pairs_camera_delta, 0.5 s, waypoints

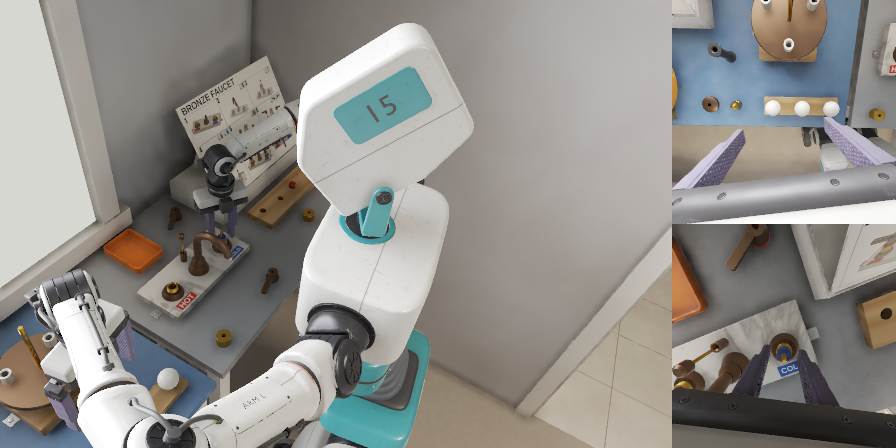R -315 30 1382, -14 71 69, 84 -28 46, 44. L -403 282 868, -14 71 69, 32 -63 71, 128. Base. Camera 1087, 14 -71 -69

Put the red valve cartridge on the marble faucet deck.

R: position x=+42 y=-81 z=-5 rotation rx=+0.0 ry=+0.0 rz=-0.1 | L: position x=+0 y=+0 z=+0 | base forward=+0 left=+0 turn_left=+0.0
